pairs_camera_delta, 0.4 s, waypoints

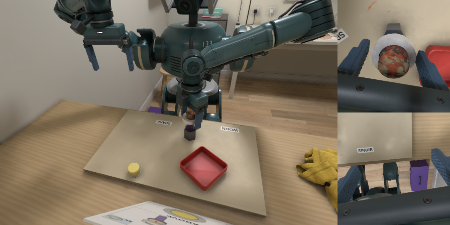R -177 -147 555, 5 79 61, -99 -6 15, 110. L 78 23 619, 5 78 62, 50 52 -70, 72. Base. Camera 509, -5 -79 -61

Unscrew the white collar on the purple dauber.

R: position x=+0 y=+0 z=+0 | L: position x=+0 y=+1 z=+1 rotation rx=-0.1 ry=+0.0 rz=+0.0 grip=-40 | base forward=+0 left=+0 turn_left=+0.0
